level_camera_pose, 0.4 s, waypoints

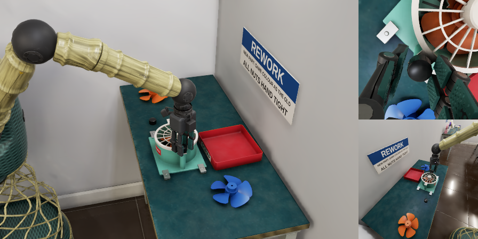R 12 911 1118, 0 100 0, 71 0 70, 39. Camera 1025, 0 58 82, 100 0 0
R503728530500600500571500570039

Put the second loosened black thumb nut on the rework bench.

R503728530500600500599500486039
